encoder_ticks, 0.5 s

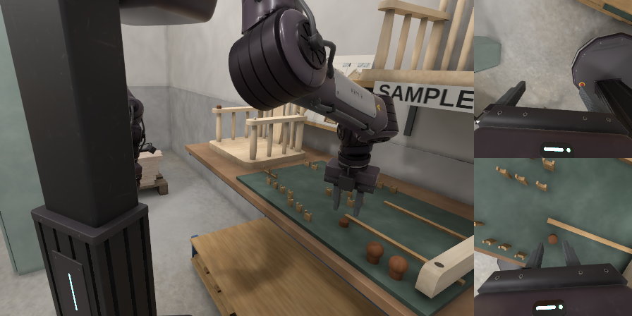R joints -31 14 27 97 -46 -53 37, 277 -408 838, 17 -3 -98, -17 -98 0, 38. L joints 44 43 -124 93 -34 -44 119, 187 269 758, -1 23 -97, -29 -93 -22, 110. Torso joints 925. Base. Camera -380 -408 1162, 86 40 -32, 43 -90 3
1696,2208,2355,3157,1519,1444,2471,38,2549,2533,641,3104,1665,1546,3400,110,925,0,0,2048

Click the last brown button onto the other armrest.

1695,2207,2351,3158,1524,1442,2470,38,2549,2533,641,3104,1664,1546,3400,110,925,0,0,2048
